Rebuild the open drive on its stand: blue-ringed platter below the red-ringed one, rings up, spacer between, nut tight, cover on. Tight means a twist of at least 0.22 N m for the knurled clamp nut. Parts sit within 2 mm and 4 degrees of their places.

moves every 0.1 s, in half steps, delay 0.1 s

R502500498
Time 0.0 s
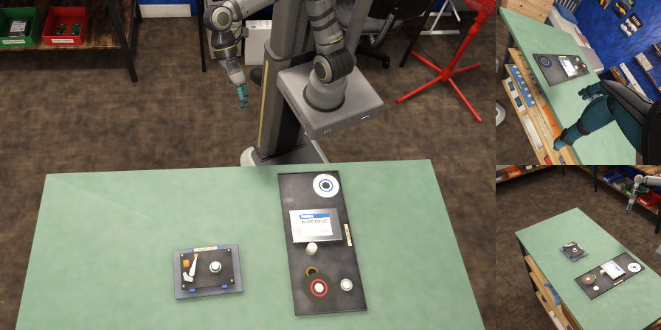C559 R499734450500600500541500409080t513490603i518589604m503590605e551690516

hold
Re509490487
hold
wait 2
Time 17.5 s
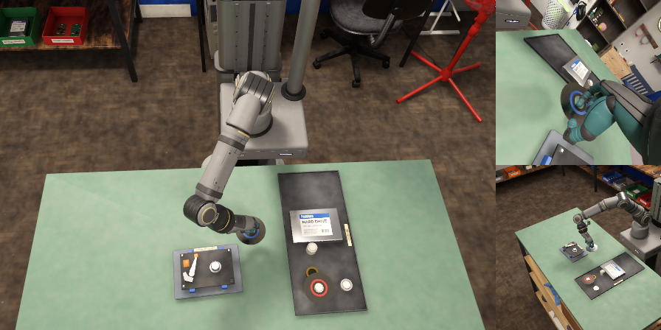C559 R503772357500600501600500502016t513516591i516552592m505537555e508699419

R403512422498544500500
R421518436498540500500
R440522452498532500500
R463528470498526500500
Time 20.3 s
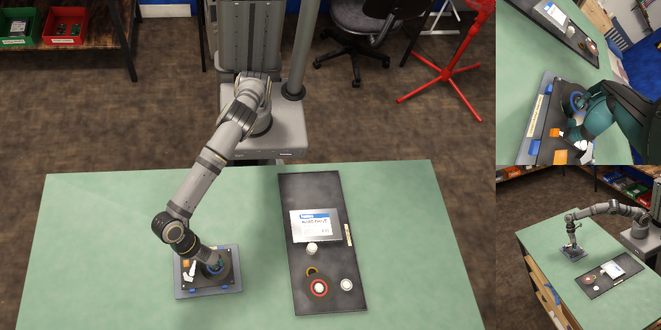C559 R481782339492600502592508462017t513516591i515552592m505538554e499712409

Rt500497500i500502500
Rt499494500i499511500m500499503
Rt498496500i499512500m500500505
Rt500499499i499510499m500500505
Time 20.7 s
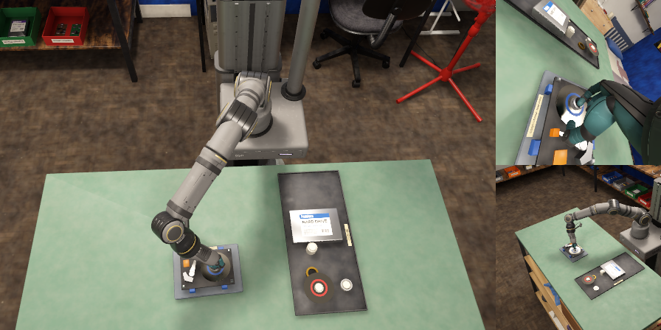C559 R481782339492600502592508462023t513511591i514558592m505537555e499712409

Rt500502499m500500505
Rt501504499i499503499m500499504
Ri499501500
Ri500499500
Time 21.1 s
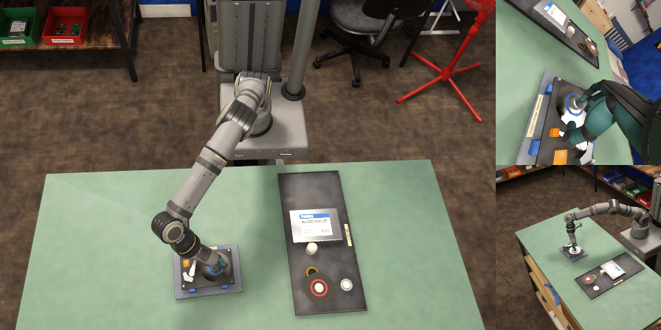C559 R481782339492600502592508462026t513513590i513565591m505537561e499712409

Ri500499500m500500501
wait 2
R498484500500500496500
R498468500499500492500
R498460500499500488500
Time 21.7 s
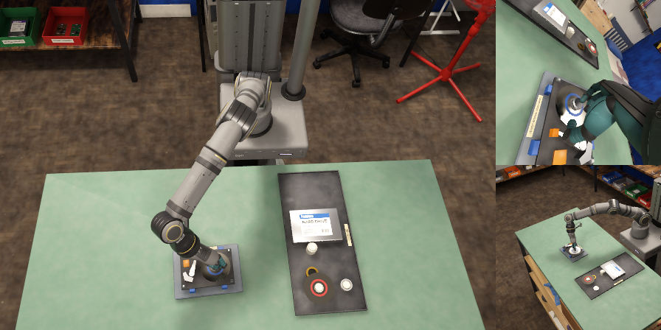C559 R481781339493600501592507462024t513514590i513565591m505536562e499712409

R498464500499500488500
R498472500
R498480500497500494500
R500488500
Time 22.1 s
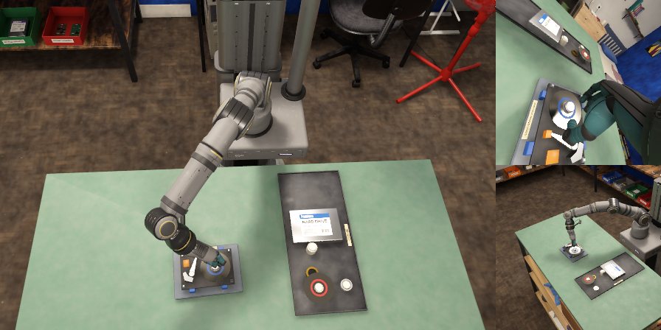C559 R481775339499600501592502462024t513514590i513565591m505536562e497711410

R500494500
hold
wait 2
Rt500497504i500506503m500501504
Rt501485510i500521505m499510520
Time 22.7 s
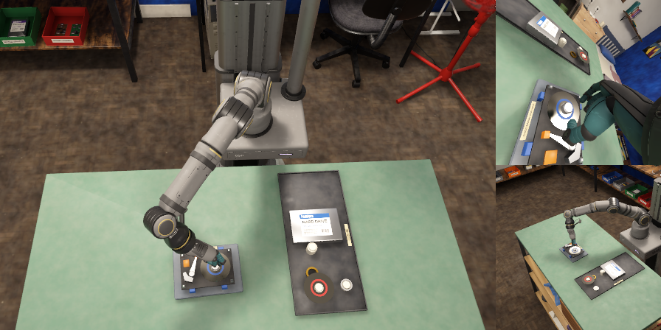C559 R481774339500600500592500462024t513514590i513565591m505536562e497711411

Rt501472510i502536502m498539534
Rt500462499i504536496m498566526
Rt498467490i505524494m499566509
Ri503513495
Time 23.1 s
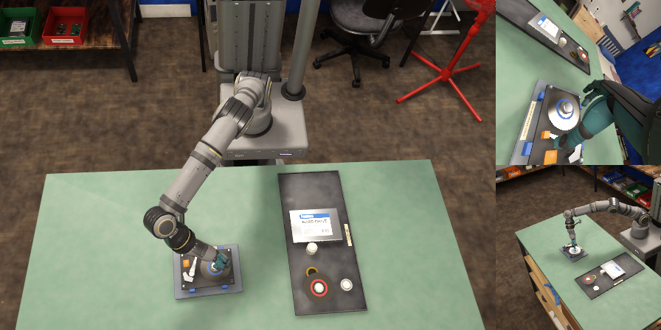C559 R481774339500600500592500462080t514483600i515601594m503581599e497711411

Rt499491492i502506497
hold
R504498500t501502501i500497502m500497502e508500497
R524498497500506500500t500508506i500491507m500491507e522490502
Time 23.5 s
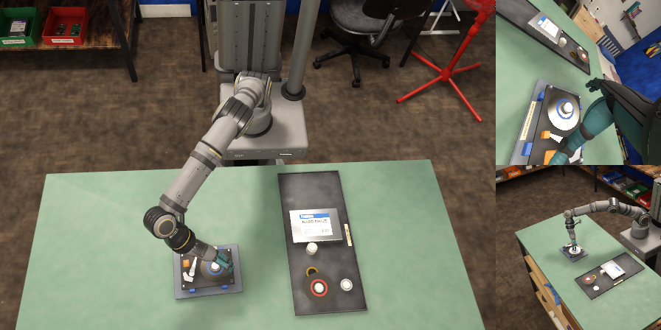C559 R481774339500600500592500461080t513469590i518610590m503610591e497711411

R550498495500510500500t500511509i500489509m500488509e537478506
R582496491500518500500t500510507i500489508m500489508
R607492486500524498500t500507505i500488508m500488508
R623492485500528498500t500504502i500487507m500488506
